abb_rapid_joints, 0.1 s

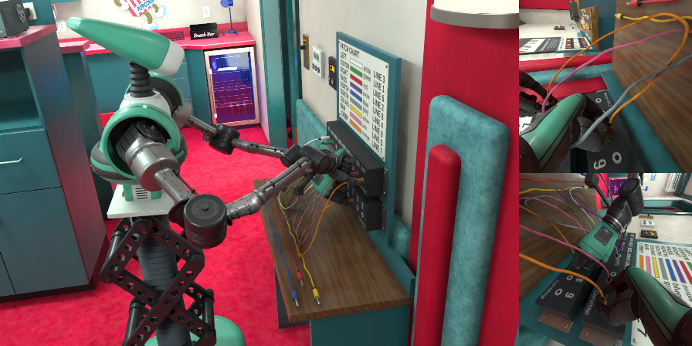R joints 48 55 -44 102 81 -41 -80, 598 -183 1045, 79 1 -61, -1 100 0, 1, tips 17 35 124, 16 57 125, 7 45 63, -10 43 56, -22 42 51. L joints 50 14 -62 82 29 -36 -45, 598 -92 933, 80 0 -60, -1 100 0, 1, tips 15 -36 124, 17 -58 126, 7 -45 62, -10 -43 56, -22 -41 51. Torso joints 319. Base. Camera 216 -1347 1638, 8 91 -41, 99 -13 -8
T_ROB_R: MoveAbsJ [48.4,55.1,-44.2,101.5,80.6,-40.8,-79.7], vmax, fine, tool0;
T_ROB_R: g_MoveTo 0.9;
T_ROB_R: Set_thumb [16.6,34.9,124.1];
T_ROB_R: Set_index [16.0,56.8,124.8];
T_ROB_R: Set_middle [6.7,44.7,62.8];
T_ROB_R: Set_ring [-9.8,43.0,55.9];
T_ROB_R: Set_little [-21.7,41.7,51.2];
T_ROB_L: MoveAbsJ [49.7,14.4,-62.2,82.1,28.7,-36.0,-44.9], vmax, fine, tool0;
T_ROB_L: g_MoveTo 0.7;
T_ROB_L: Set_thumb [14.6,-36.1,124.0];
T_ROB_L: Set_index [17.1,-58.1,125.6];
T_ROB_L: Set_middle [6.6,-45.4,62.4];
T_ROB_L: Set_ring [-10.5,-42.7,56.0];
T_ROB_L: Set_little [-21.9,-41.5,50.8];
Set_torso [318.6];
Set_base [0.0,0.0,0.0];

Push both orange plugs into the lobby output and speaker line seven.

T_ROB_R: MoveAbsJ [48.7,54.7,-44.3,100.8,80.6,-40.8,-80.0], vmax, fine, tool0;
T_ROB_R: g_MoveTo 0.0;
T_ROB_R: Set_thumb [16.5,41.9,121.6];
T_ROB_R: Set_index [17.0,49.8,122.3];
T_ROB_R: Set_middle [6.7,44.7,63.6];
T_ROB_R: Set_ring [-9.9,43.2,55.7];
T_ROB_R: Set_little [-21.3,41.7,51.2];
T_ROB_L: MoveAbsJ [50.0,14.2,-62.4,81.3,29.1,-35.6,-45.3], vmax, fine, tool0;
T_ROB_L: g_MoveTo 0.0;
T_ROB_L: Set_thumb [17.2,-54.6,116.0];
T_ROB_L: Set_index [19.1,-39.1,116.6];
T_ROB_L: Set_middle [6.6,-43.9,64.9];
T_ROB_L: Set_ring [-10.5,-42.2,57.5];
T_ROB_L: Set_little [-21.4,-41.0,52.8];
Set_base [-0.3,0.0,0.0];
